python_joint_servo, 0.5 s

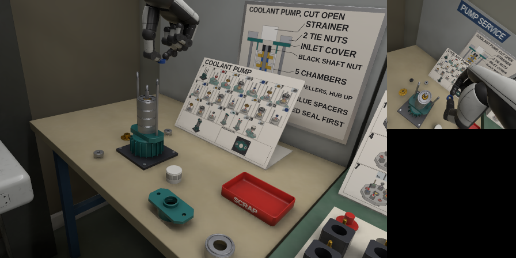R joints 32 -8 111 14 62 -67, 525 -156 314, -1 7 -100, 99 10 0, 5, tips 24 47 155, 25 82 157, 9 64 89, -14 61 80, -32 59 72. Torso joints 437. Base. Camera 46 -711 457, 68 61 -41, 69 -72 7
arm.servo_j([0.556, -0.147, 1.935, 0.252, 1.084, -1.163])
arm.gripper.move(0.005)
arm.move_thumb(0.024, 0.047, 0.155)
arm.move_index(0.025, 0.082, 0.157)
arm.move_middle(0.009, 0.064, 0.089)
arm.move_ring(-0.014, 0.061, 0.080)
arm.move_little(-0.032, 0.059, 0.072)
torso.move(0.437)
base.move(0.000, 0.000, 0.000)

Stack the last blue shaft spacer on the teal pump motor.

arm.servo_j([0.509, -0.044, 1.917, 0.327, 1.239, -1.586])
arm.gripper.move(0.000)
arm.move_thumb(0.025, 0.054, 0.152)
arm.move_index(0.027, 0.075, 0.153)
arm.move_ring(-0.014, 0.061, 0.079)
arm.move_little(-0.031, 0.059, 0.073)
